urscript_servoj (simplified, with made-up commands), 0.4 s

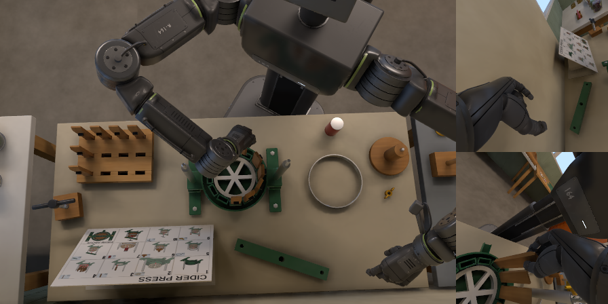R joints 101 25 -108 110 135 -74 -116, 322 -16 1004, -1 22 -98, -100 -6 0, 7, tips 13 32 103, 19 52 103, 3 52 102, -8 33 56, -18 33 50. L joints 126 98 -104 116 96 -69 1, 432 401 1141, 10 -4 -99, -93 34 -11, 32, tips 13 -9 104, 13 -70 106, 5 -36 62, -9 -34 56, -18 -32 50. Torso joints 747. Base. Camera 550 77 2048, -18 -11 -98, -50 87 0
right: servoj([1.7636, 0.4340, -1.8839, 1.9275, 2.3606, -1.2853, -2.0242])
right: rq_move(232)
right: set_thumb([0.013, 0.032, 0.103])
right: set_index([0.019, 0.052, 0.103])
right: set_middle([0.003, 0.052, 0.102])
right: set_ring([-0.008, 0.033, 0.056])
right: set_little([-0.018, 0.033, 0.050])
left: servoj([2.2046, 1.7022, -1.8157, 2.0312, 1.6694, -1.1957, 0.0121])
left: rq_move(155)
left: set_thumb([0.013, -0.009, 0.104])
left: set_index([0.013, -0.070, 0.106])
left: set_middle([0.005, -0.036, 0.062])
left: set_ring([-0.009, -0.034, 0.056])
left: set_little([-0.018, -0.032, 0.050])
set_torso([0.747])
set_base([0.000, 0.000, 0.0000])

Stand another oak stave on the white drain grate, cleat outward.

right: servoj([1.6916, 0.3550, -1.9120, 1.9097, 2.2997, -1.2305, -2.0369])
right: rq_move(255)
right: set_thumb([0.013, 0.040, 0.101])
right: set_index([0.019, 0.048, 0.102])
right: set_middle([0.003, 0.048, 0.100])
right: set_ring([-0.009, 0.033, 0.055])
left: servoj([2.2053, 1.7031, -1.8151, 2.0309, 1.6713, -1.1959, 0.0111])
left: rq_move(153)
left: set_thumb([0.013, -0.009, 0.105])
left: set_middle([0.005, -0.037, 0.062])
left: set_ring([-0.009, -0.034, 0.055])
set_base([0.000, 0.000, 0.0001])
